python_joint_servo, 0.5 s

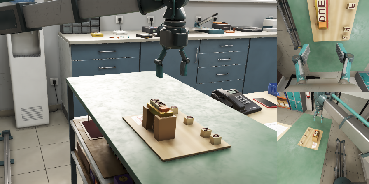R joints 43 99 183 183 0 -99 -132, 648 -553 239, 0 0 -100, 100 -1 0, 70. Torso joints 691. Base. Camera 196 -1323 469, 39 87 -31, 92 -40 3
arm.servo_j([0.746, 1.736, 0.183, 0.183, -0.001, -1.732, -2.307])
arm.gripper.move(0.070)
torso.move(0.691)
base.move(0.000, 0.000, 0.000)

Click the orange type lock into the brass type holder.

arm.servo_j([0.749, 1.739, 0.184, 0.184, -0.002, -1.735, -2.310])
